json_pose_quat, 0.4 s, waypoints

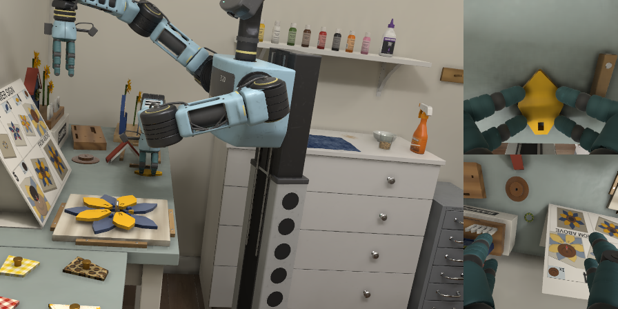R 545 -164 1152, 0 0 -100, 0 100 0, 112, tips 19 -66 131, 19 66 131, -19 66 131, -19 -66 131. L 287 -113 849, 0 0 -100, -19 -98 0, 29, tips 18 22 109, 19 -23 109, -19 -23 110, -19 23 109. Base. Camera 632 1396 1355, -37 -89 -26, -93 35 12
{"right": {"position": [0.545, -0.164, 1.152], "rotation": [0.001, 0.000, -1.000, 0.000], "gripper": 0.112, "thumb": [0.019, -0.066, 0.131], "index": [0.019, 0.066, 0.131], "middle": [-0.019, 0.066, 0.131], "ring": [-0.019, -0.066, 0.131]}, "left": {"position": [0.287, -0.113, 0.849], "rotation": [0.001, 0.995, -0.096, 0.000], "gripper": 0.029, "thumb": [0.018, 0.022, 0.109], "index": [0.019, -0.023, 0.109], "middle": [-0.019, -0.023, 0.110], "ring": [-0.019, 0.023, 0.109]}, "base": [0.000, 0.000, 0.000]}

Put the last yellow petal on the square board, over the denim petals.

{"left": {"position": [0.287, -0.112, 0.858], "gripper": 0.014, "thumb": [0.018, 0.017, 0.106], "index": [0.019, -0.015, 0.105], "middle": [-0.019, -0.015, 0.106], "ring": [-0.019, 0.016, 0.105]}}
